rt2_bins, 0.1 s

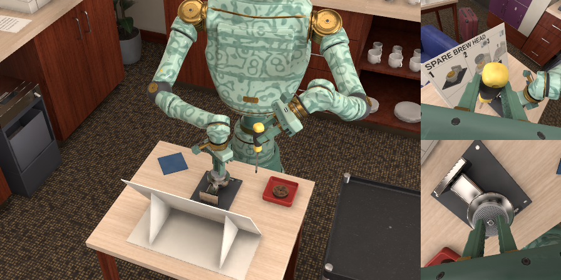R 415 -69 94, -1 -1 -100, -65 -76 1, 19. L 542 85 399, 34 -75 -56, -91 -42 2, 32. Base. Camera 1627 203 1342, -73 -18 -66, -22 97 -2

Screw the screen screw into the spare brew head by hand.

0 128 128 128 128 128 171 210 128 128 128 128 128 128 254 128 128 128
